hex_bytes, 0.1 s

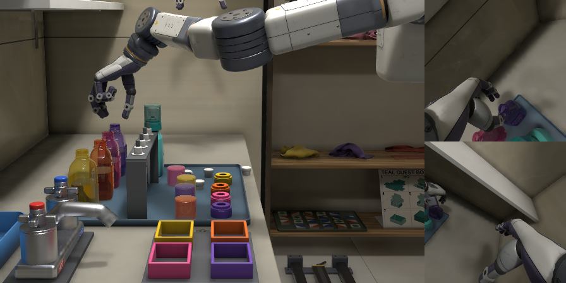R -28 -16 1771, 0 100 0, -99 0 17, 96, tips 15 -12 123, 21 106 124, 4 106 125, -13 107 122, -28 104 102. L -223 228 1508, -2 100 0, 97 2 -25, 36, tips 15 -21 124, 24 -73 125, 6 -73 125, -10 -40 67, -22 -39 60. Base. Camera 377, 0 19 98, 100 0 0

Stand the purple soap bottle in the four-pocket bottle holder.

8008008008008008000008008008008008008008008008008008008008008008007FD8018058008008009DA800800800800800800800800800800800800800800800800800800
